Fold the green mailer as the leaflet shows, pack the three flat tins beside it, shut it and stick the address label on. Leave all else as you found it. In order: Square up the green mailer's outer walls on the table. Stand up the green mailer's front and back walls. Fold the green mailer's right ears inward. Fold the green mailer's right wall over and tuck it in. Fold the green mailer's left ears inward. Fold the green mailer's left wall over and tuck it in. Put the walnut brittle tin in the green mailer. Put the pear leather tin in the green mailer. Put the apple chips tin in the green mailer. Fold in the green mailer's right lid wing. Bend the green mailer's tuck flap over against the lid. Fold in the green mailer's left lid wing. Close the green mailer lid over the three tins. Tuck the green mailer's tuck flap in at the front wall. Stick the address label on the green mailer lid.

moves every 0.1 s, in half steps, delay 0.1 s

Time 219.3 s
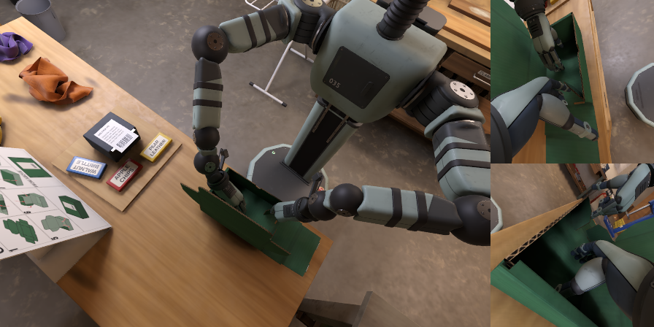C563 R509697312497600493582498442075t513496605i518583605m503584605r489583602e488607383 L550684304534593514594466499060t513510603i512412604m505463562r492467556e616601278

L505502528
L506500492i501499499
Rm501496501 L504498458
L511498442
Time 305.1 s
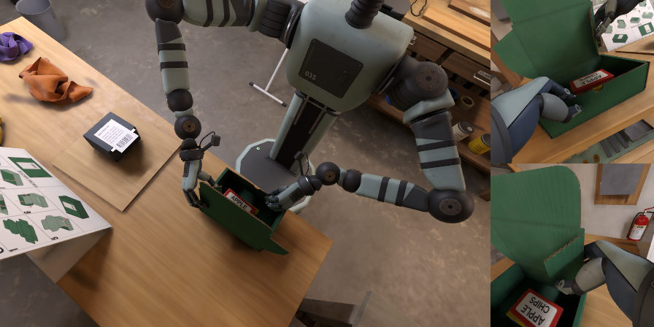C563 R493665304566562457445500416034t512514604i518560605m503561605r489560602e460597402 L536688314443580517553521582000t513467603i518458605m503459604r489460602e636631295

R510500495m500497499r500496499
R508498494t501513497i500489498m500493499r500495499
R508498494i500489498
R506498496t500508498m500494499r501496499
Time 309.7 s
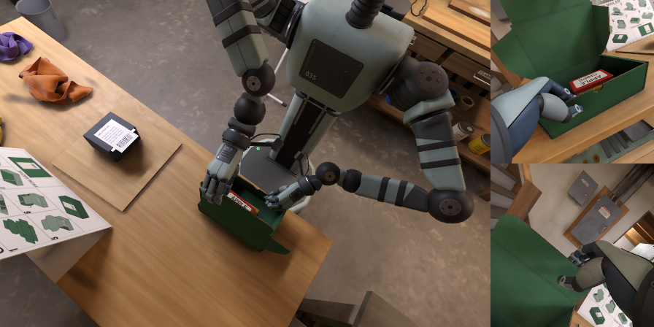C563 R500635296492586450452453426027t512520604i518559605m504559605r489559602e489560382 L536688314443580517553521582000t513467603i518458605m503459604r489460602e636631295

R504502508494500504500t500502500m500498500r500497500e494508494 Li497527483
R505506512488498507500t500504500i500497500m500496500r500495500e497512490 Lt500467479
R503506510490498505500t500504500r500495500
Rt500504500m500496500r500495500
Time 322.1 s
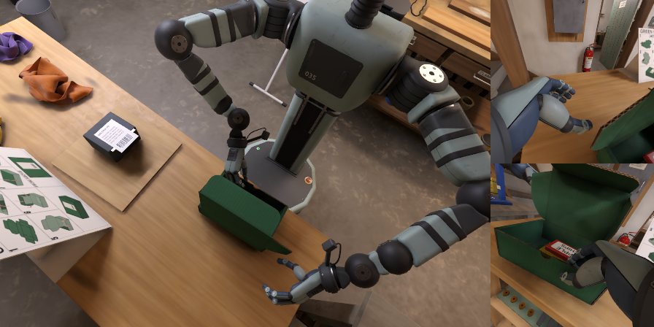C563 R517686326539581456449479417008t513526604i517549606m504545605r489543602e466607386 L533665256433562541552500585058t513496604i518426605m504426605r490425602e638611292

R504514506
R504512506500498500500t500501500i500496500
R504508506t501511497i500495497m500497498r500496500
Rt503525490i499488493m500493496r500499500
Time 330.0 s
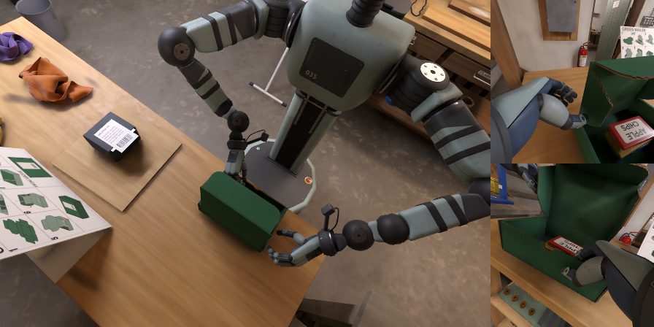C563 R518690326540580455449478417000t515534602i518543605m504541605r489539602e467612385 L536665276434562543554500584036t513485604i517436605m504436605r489436602e645611294

L509456448
L486446429498502500500
L460452428494508500500
L448460449484522495500e431484480
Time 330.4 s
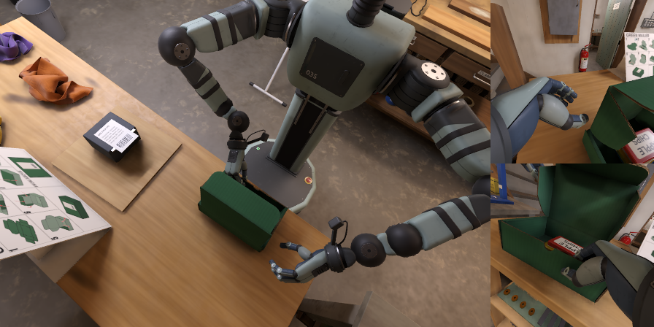C563 R518690326539580455449478417000t515534602i518543605m504541605r489539602e467612385 L534657265434562543555501583036t513485604i517436605m504436605r489436602e644607293

L455472480474536493500
L468482504468544490500
L477488515466548490500
L479492521466548490500
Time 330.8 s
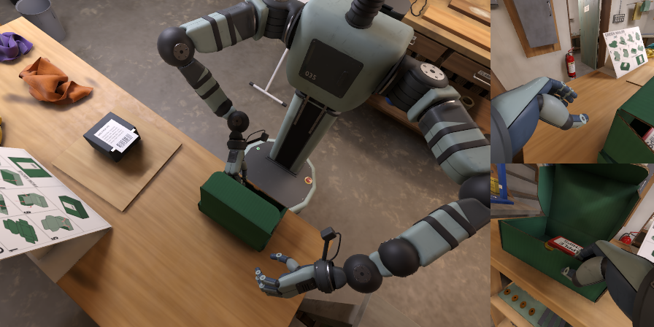C563 R518690326539580455449478417000t515534602i518543605m504541605r489539602e466612385 L526652262453575546579513560036t513485604i517436605m504436605r489436602e628601290

L479494521466546492500
L479494523466546492500
L481494523468546490500
L479494523468548490500
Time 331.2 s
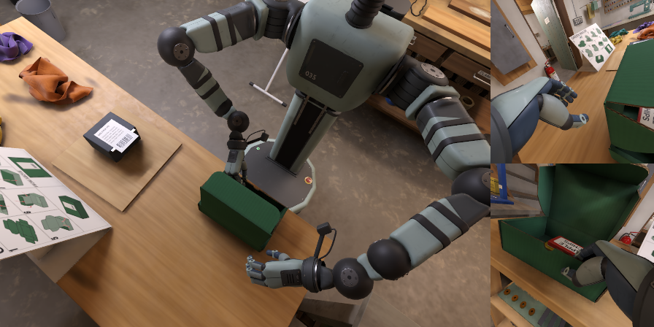C563 R518690326539580455449478417000t515534602i518543605m504541605r489539602e466612385 L522651267472588538595518527036t513485604i517436605m504436605r489436602e618595290

L479494523466548490500
L479494525466546490500
L481494525468546490500
L481496525468546490500
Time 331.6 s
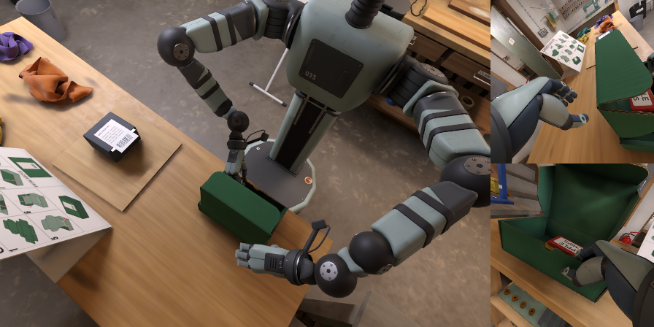C563 R518690326540580455449478417000t515534602i518543605m504541604r489539602e466612385 L519650271488596525599515493036t513485604i517436605m504436605r489436602e609590292

L483496525468546490500
L488496533470544492500
L498496540474536493500
L516500547484522495500
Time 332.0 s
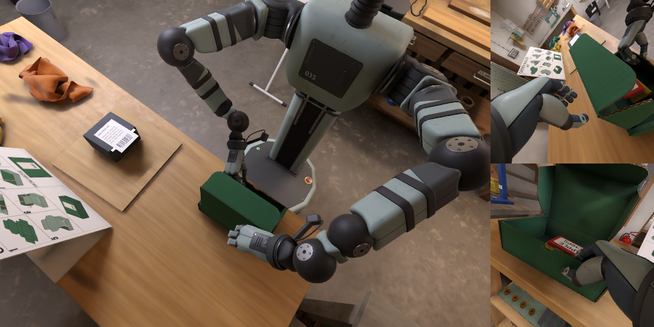C563 R518690326540580455449478416000t515534602i518543605m504541604r489539602e466612385 L516650276498600505591503459036t513485604i517436605m504436605r489436602e598583296

L528504549e532480500
L534506550
L534510548
L532516548
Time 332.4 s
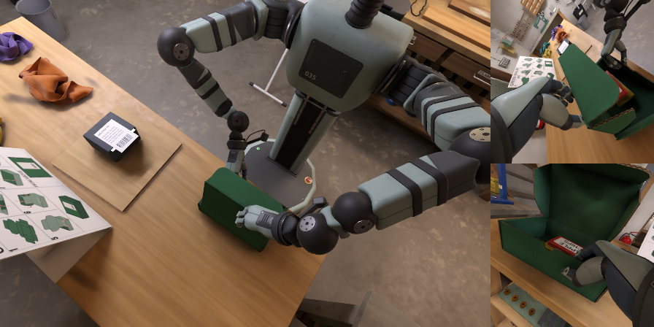C563 R518690326540580455449478417000t515534602i518543605m504541604r489539602e466612385 L521651286500600500589500454035t512484604i517436605m504436605r489436602e603577297

L532522548
L530526546i501501501
L526526539t502501501
L517518525
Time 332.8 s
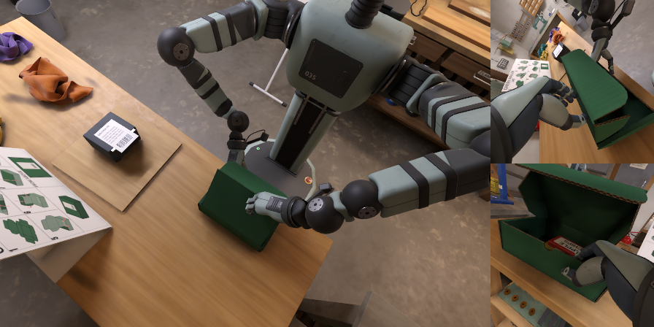C563 R518690326540580455449478416000t515534602i518543605m504541604r489539602e466612385 L528656296500600500589500454035t512485604i517437606m504436605r489436602e611576297

Lt501500500
hold
L500500502
R502516506502500502500t502526486i498484491m500491495r501496498 Li501501499
R502512506500500502500t500510497i499494498m500497499r500499499
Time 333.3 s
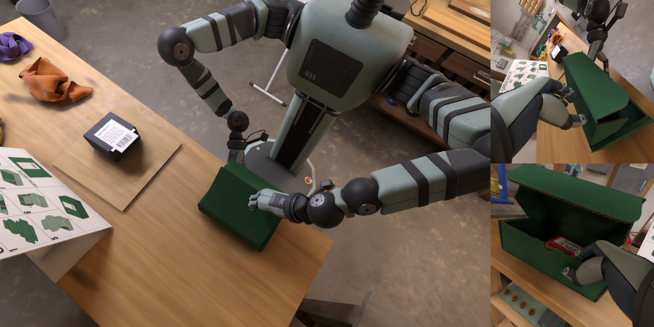C563 R518690326540580455449478417000t515534602i518543605m504541604r489539602e466612385 L529657297500600500589500454035t513485604i517437606m504436605r489436602e612576297

R502508506496502502500t500499500i500501500m501500500r500501500 Li501500499
R504504508494502504500m502501500
R504500508492502504500r500501500
R506494506490500501500t499499499i500500499m500500499r500501500
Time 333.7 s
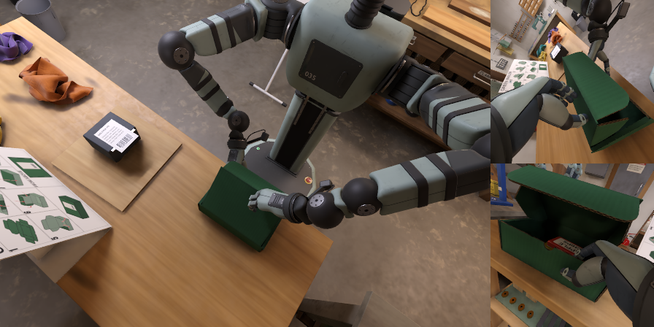C563 R518690327538579452449474418000t516532603i518545605m505543605r489541602e466617386 L529657297500600500589500454035t513485604i518437605m504436605r489436602e612576297

R504490506490500501500t499497499i500502499m500503499r500503500
R504488504490502501500t499492501i500508500m500510500r500508500 Li500500501
R504488504490502501500t498490502i500512500m500513500r500513500
R504488506490502501500t498493502i500508501m499510501e497524514
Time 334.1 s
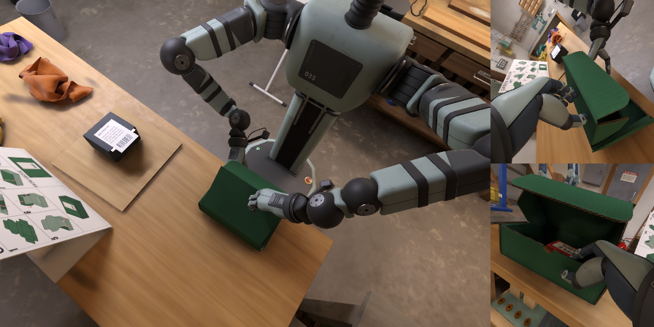C563 R518688327537576447449469420005t515529602i518547604m505546604r489544602e467621387 L529657297500600500589500454035t513484604i518437605m504436605r489436602e612576297

R504488506490500501500t498497501r500508500e497528522 Li500499500
R504482508480498503500t499501500e496542534
R507476510470494504500e498552540
R513472515466492504500t500501500e502554544 L502500502i499499500
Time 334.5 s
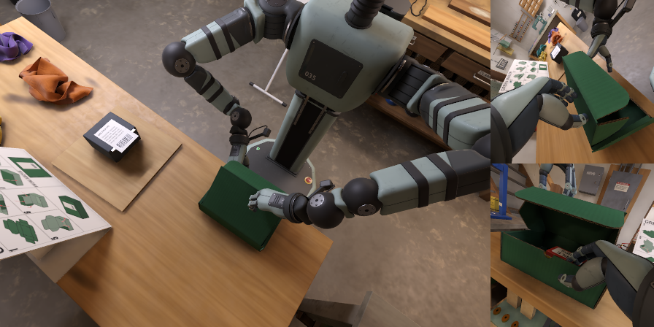C563 R518685328535570438450458424021t513523604i518556605m504556605r489555602e466630394 L529657297500600500589500454035t513484604i518437605m504436605r489436602e612575297

R523472517470492502500e506552542
R539478522e510552539
R555484527e516556535 L504502504
R561486527500500498500e524560533 L509512514
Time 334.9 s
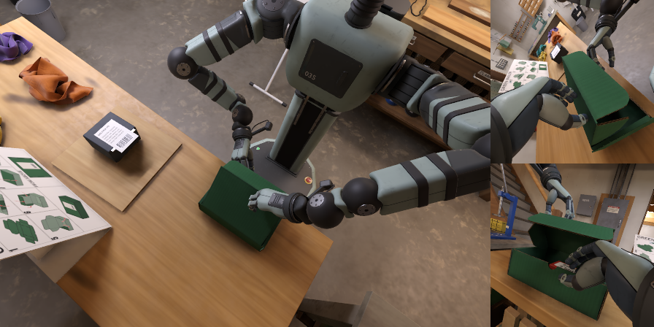C563 R523680331537560429454445430020t513523604i518556605m504556605r489556602e467639401 L529657297500600500589500454036t512484604i517436605m504436605r489436602e612576297

R559488521502500496500e529558529 L515526525i501501500
R548492498e527544513 L516532533
R531496474e522528497 L514528531500502500500t501500501
R514500467e510510491 L509518518
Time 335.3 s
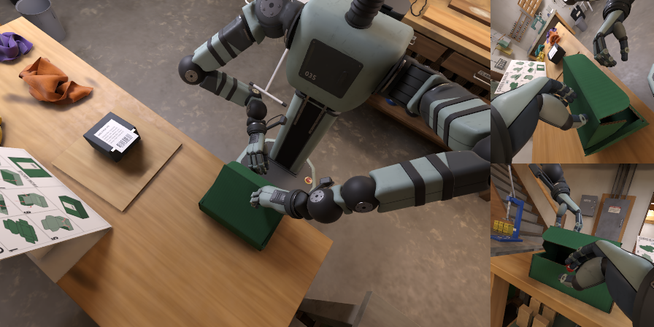C563 R535677333538560429453447430020t513523604i518556605m504556605r489556602e474652406 L532662302500600500589500454035t513485604i518438605m504436605r489436602e613577296

R500500470e500498492 L506508508
R489498473e492488498 Li501499500
R485498477r501502500e490486501 Lt500500499
R483498479e490486501
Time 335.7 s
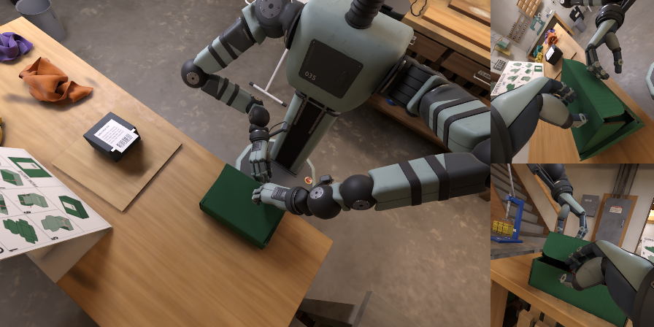C563 R535677327538560429453447430020t513523604i518556605m504556605r489554602e473652405 L532664304500600500588500453035t513485605i518437605m504436605r489436602e613578296

R485500479r500503500e490488499
R491500486e494492500
Rr500504501 Li500499500
R500498502r500504501
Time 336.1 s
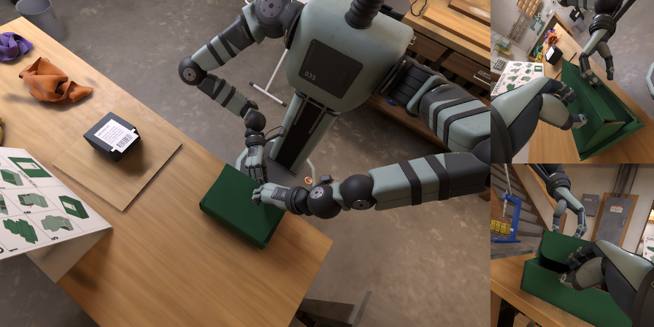C563 R532677323538560429453447430020t513523604i518556605m504556605r490555601e472650406 L532663304500600500588500453035t513485604i518437605m504436605r489436602e613578296

Li500499501
L502502504
R504500506r499503501 L504510508500498500500i501498501
R505498512500498500500 L507518512
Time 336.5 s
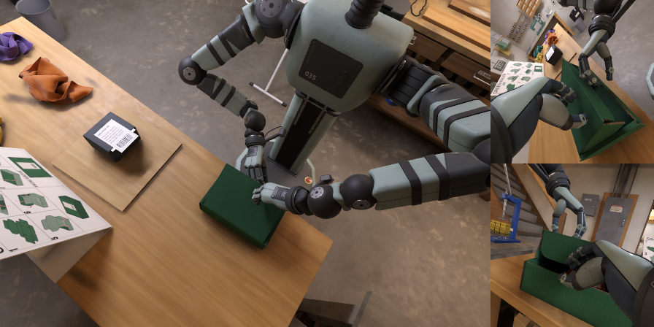C563 R532677323538560429453447430020t513523604i518556605m504556605r490556602e472650406 L533664304500600500589500454035t513485604i517438606m504436605r489436602e613578295

R507498514500496500500 L509520516500498500500
R507498514500496500500 L509520518500496500500
R507498514500496500500r500501500 L509522518
R505498516 L509522516500498500500i501498500
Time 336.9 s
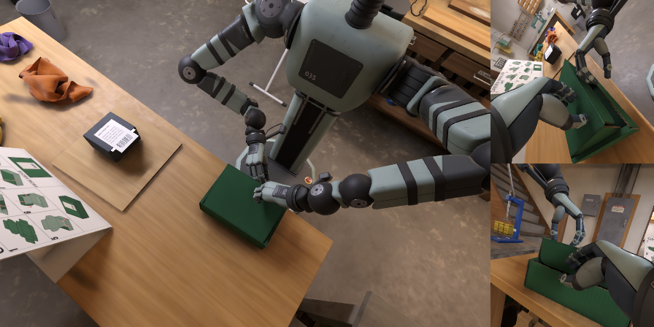C563 R533677326540560431455447428020t513523604i518556605m504556605r489557603e471650407 L534668307500600500590500456036t513485604i518437606m504436605r489436602e614580295

R499494526 L505514512
R490490536 L504508506
R486488543r500500499 L504514506e498516494
R486488547r500499500 L504526508
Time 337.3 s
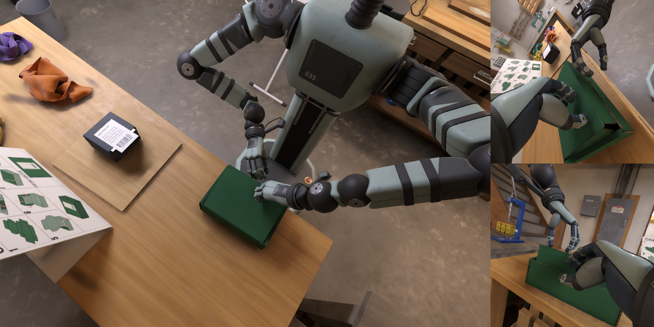C563 R532676331540560431455447428020t513523604i518556605m504556605r489558603e470649411 L535671308500600500590500456036t513485604i518436606m504436605r489436602e614581294

R486488545 L506534508
R488488539r500499500 L506532506i500499499
R493492524 L504526506i500500499
R499498510 L502520504
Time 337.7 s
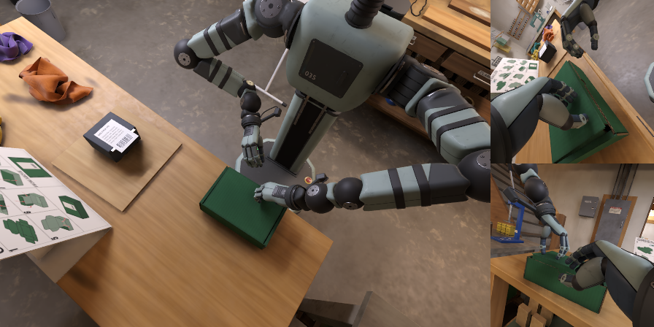C563 R529673340540560431455447428020t513523604i518556605m504556605r489556602e467645420 L536678310500600500590500456036t513485604i518436605m504436605r489436602e613586293

L502520502i500501500
L502518500
Lt500495500i499501501m500501500
Lt501488499i499505500m500503500
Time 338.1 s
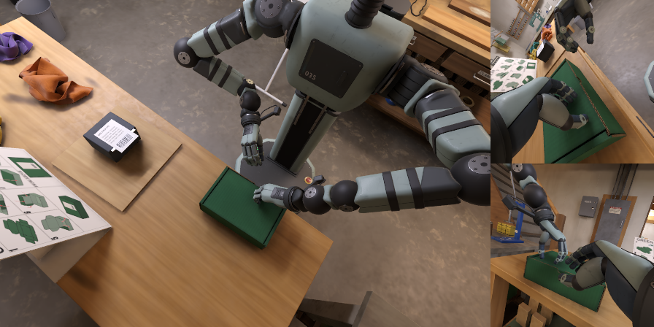C563 R529673340540560431455447428020t513523604i518556605m504556605r489556602e467645420 L535681310500600500590501456036t513485604i518436605m504437605r489436602e612587292

Lt501482497i499509499m500505500
L504504500t501489498i500507499m500504500
Lt499509501i500496500m500499500
Lm499497501
